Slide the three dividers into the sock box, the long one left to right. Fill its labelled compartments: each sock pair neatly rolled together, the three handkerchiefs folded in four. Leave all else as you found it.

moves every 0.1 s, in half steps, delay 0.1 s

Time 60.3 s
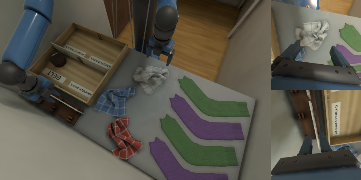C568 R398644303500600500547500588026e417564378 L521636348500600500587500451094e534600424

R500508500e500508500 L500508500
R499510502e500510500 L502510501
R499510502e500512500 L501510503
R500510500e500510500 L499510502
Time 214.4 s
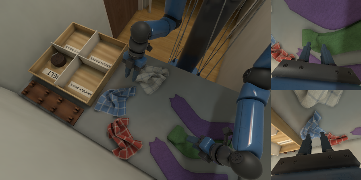C568 R487644328477591466583500444030e542628405 L556662255470591528566541437037e611613309

hold
hold
L486502513492502491500
L470504524483502481500
L463506527480500479500
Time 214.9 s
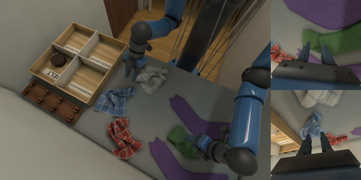C568 R487644328477591466583500444030e542628405 L553663258477595523568532435037e608614312

L466508527480500479503
L471510522480500479500
L476510518480500479500
L480510514482500480500
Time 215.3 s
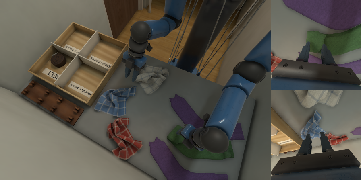C568 R487644328477591466583500444030e542628405 L546665263492599507572511431040e603615318

L483512513482500480500
L488512509480500479500
L492512507481500482500
L494514506488500489500
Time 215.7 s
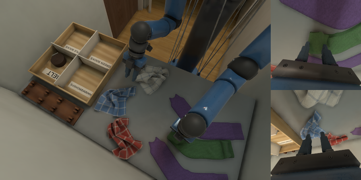C568 R487644328477591466583500444030e542628405 L543667265508599493572490431040e598615322

L495518504494500494500
L496520502
L498522503499500497500
L498524503499500497500
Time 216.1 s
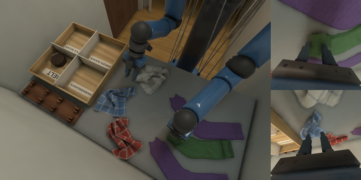C568 R487644328477591466583500444030e542628405 L543672265511599490572485432040e597614323

L499522502498500499500
L499514502
hold
hold
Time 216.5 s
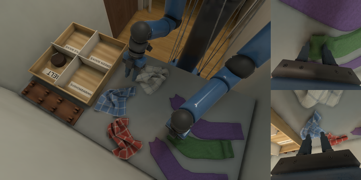C568 R487644328477591466583500444030e542628405 L542675266512599489572484432040e597614323

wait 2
L501502498
L503504499500500500490
L504504498500500500490
L506504494500500500490
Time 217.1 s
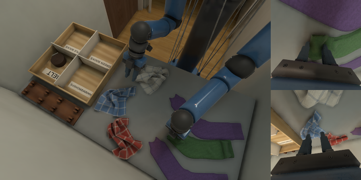C568 R487644328477591466583500444030e542628405 L543676266512599489571484432040e597615323

L507500492
L508500493500500500490
L508500493500500500490
L507500492500500500490
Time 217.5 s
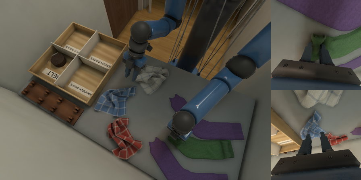C568 R487644328477591466583500444030e542628405 L544676264512599489571484432021e598615323

L507502492500500500490
L507502492500500500491
L505502496500500500494
L503502499500500500495
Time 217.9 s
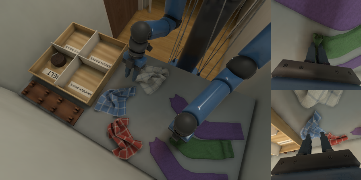C568 R487644328477591466583500444030e542628405 L546676263512599489571484432010e598615322

L502502501500500500495
L500502500500500500495
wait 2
L504492498504500505500
L507482495508500509500
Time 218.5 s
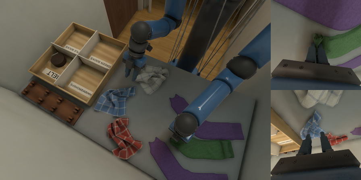C568 R487644328477591466583500444030e542628405 L546676263511599490571485432010e599615322

L508480493510500510500
L507480492512500511500
L508482491516500516500
L510484490520500521500
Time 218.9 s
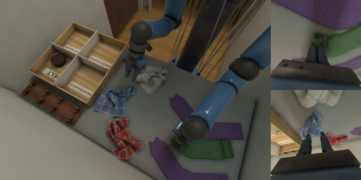C568 R487644328477591466583500444030e542628405 L547671261502600498572497431010e602615319

L511484488522500522500
L511484488522500522500
L513488489520500521500
L513492489520500521500
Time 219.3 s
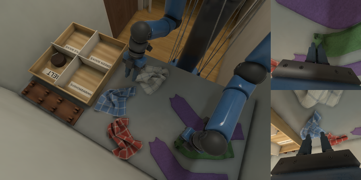C568 R487644328477591466583500444030e542628405 L550668258486598514571520432009e606614314

L510496490520498521500
L510498490520498521500
L510502490520500521500
L509504492518500520500
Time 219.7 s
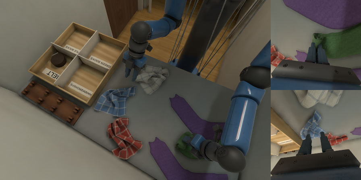C568 R487644328477591466583500444030e542628405 L552667256471591529566541437009e609612308

L508506493518500520500
L506506494518500520500
L506508494515500518500
L507512495513500514500
